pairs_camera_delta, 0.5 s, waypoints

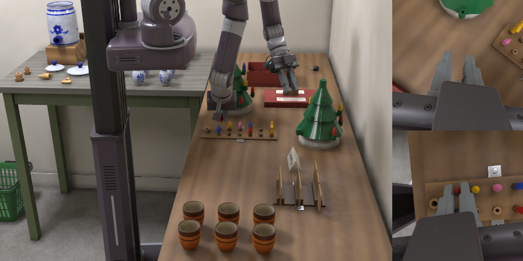R 88 -49 1847, 4 52 85, 100 -1 -4, 11. L 338 -149 1917, 25 94 -22, -93 17 -32, 20. Base. Camera 805, -3 -90 -42

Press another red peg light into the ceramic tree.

R: position x=+87 y=-24 z=-56 rotation rx=+0.9 ry=+17.3 rz=+7.9 grip=-11 | L: position x=+0 y=+0 z=+0 rotation rx=+0.1 ry=+0.1 rz=-0.1 | base forward=+0 left=+0 turn_left=+0.0
